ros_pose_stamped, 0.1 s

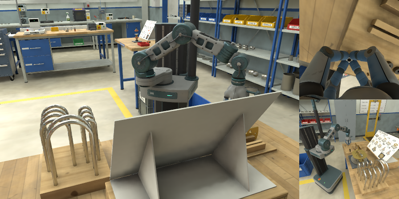R 273 449 50, 0 0 -100, 34 -94 0, 9, tips 0 -14 154, 14 0 155, 0 14 154, -13 0 155. Base. Camera 1393 470 561, -86 -35 -37, -37 93 -2
pose: {position: {x: 0.2734, y: 0.4488, z: 0.0498}, orientation: {x: -0.985, y: -0.170, z: -0.001, w: 0.001}}
gripper: {position: 0.0085}
thumb: {thumb_x: 0.0000, thumb_y: -0.0139, thumb_z: 0.1545}
index: {index_x: 0.0142, index_y: 0.0000, index_z: 0.1549}
middle: {middle_x: 0.0000, middle_y: 0.0136, middle_z: 0.1545}
ring: {ring_x: -0.0131, ring_y: 0.0000, ring_z: 0.1550}
base: {forward: 0.0000, left: 0.0000, turn_left: 0.000}

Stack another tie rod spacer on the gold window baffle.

pose: {position: {x: 0.2842, y: 0.4374, z: 0.0881}, orientation: {x: -0.985, y: -0.170, z: -0.001, w: 0.001}}
gripper: {position: 0.0000}
thumb: {thumb_x: 0.0000, thumb_y: 0.0021, thumb_z: 0.1454}
index: {index_x: -0.0140, index_y: 0.0000, index_z: 0.1358}
middle: {middle_x: 0.0000, middle_y: -0.0130, middle_z: 0.1361}
ring: {ring_x: 0.0150, ring_y: 0.0000, ring_z: 0.1354}
base: {forward: 0.0001, left: 0.0000, turn_left: 0.000}
